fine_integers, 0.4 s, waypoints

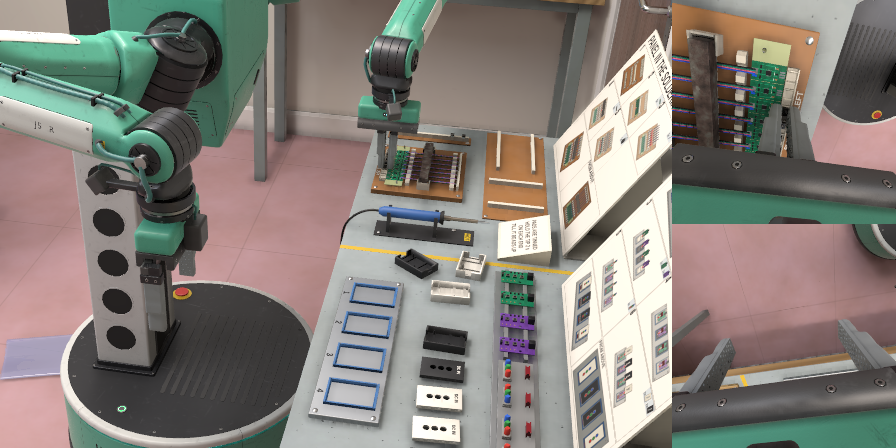R 208 -661 928, 0 0 -100, 0 100 0, 110. L 412 -11 809, 0 0 -100, -100 1 0, 7. Base. Camera 542 -1580 1621, -12 85 -52, 99 16 3
20762,-66110,92770,2,-31395,-20,11000,41166,-1092,80872,22115,-22298,44,681,0,0,0

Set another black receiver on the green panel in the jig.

20768,-66103,92775,1,-31405,-3,11000,41151,-1070,80800,22213,-22201,23,1281,3,4,-2
